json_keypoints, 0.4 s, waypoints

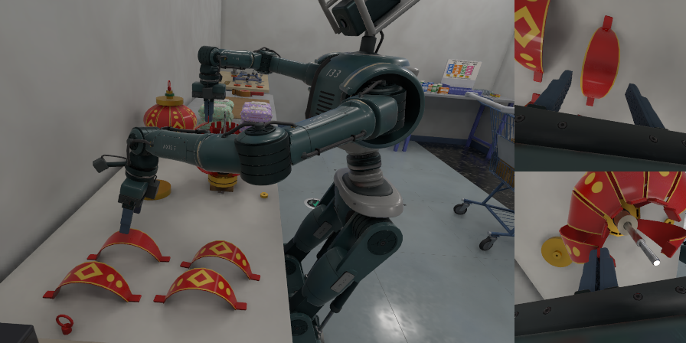R 475 -201 1030, 0 0 -100, -100 1 0, 2. L 598 244 887, 25 0 -97, 5 -100 1, 76. Base. Camera 322 871 1319, -3 -91 -41, -100 0 8
{"right": {"points": [475.1, -200.3, 1150.3, 486.6, -200.8, 1030.3, 464.3, -200.5, 1030.2]}, "left": {"points": [567.6, 243.2, 1003.0, 600.5, 195.8, 887.4, 595.7, 291.6, 886.6]}, "base": [0.0, 0.0, 0.000]}

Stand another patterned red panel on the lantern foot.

{"right": {"points": [476.0, -200.0, 1150.4, 486.2, -200.3, 1030.4, 465.9, -200.0, 1030.4]}, "left": {"points": [569.9, 243.1, 996.9, 603.0, 196.4, 881.1, 598.7, 292.3, 880.9]}, "base": [0.0, -0.2, 0.000]}
